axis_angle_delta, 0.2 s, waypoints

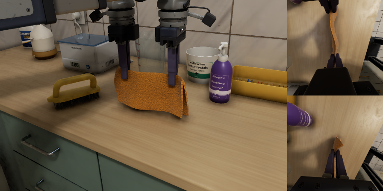R 598 -295 109, 0 0 -100, -99 -17 0, 5. L 576 -160 109, 1 0 -100, -98 -18 -1, 5. Camera 49 -584 368, 74 51 -44, 55 -83 -4

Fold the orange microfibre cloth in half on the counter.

right position: 0.0 0.0 -0.1; rotation: -0.88 -0.40 0.26 0.1; gripper: 0.0
left position: 0.0 0.0 -0.1; gripper: 0.0
